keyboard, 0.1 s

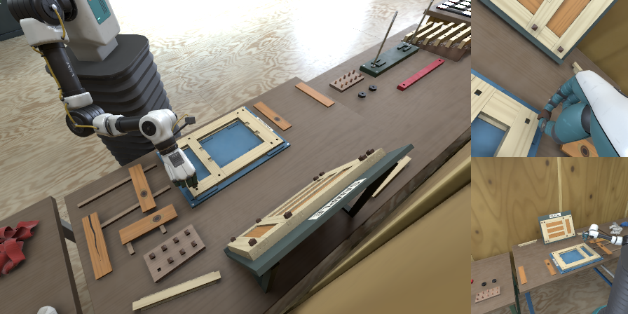R -187 656 409, 3 100 -4, 58 -5 -81, 1, tips 15 36 124, 16 60 125, 7 45 63, -10 43 56, -22 42 51. Base. Camera 1560, -5 79 61, 100 6 0

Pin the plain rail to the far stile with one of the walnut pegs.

> f5 x1
